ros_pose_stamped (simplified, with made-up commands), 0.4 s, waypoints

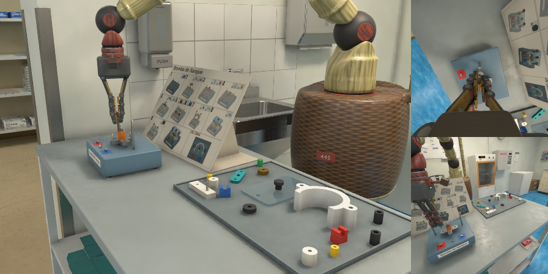R 598 -508 139, 0 1 -100, -80 61 0, 4. Camera 1337 393 401, -76 -58 -28, -61 79 0
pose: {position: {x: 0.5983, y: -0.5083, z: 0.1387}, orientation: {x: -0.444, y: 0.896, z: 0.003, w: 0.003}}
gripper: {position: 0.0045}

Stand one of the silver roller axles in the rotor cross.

pose: {position: {x: 0.5986, y: -0.5078, z: 0.1336}, orientation: {x: -0.444, y: 0.896, z: 0.003, w: 0.003}}
gripper: {position: 0.0004}
